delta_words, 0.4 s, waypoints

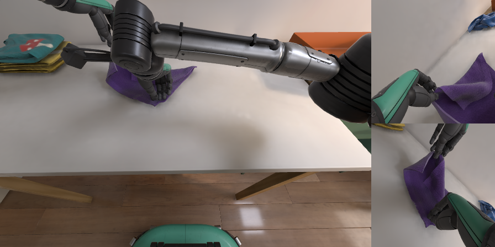R -91 270 296, 1 100 0, -10 0 100, 0, tips 12 49 122, 21 48 125, 2 48 124, -12 47 121, -28 49 109. L -201 176 417, 5 99 13, -26 14 -96, 0, tips 15 -42 125, 22 -57 125, 5 -54 126, -13 -49 122, -28 -51 110. Base. Head 0 32. Camera 1086, 0 80 59, 100 0 0

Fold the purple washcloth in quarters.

R down 3 near 1 tipaway 0t508529483i498481490m502492495r500501500l500500500 L left 20 down 25 away 20 tipaway 0t504465481i498518492m500513494l500501500 B499499500 E502500
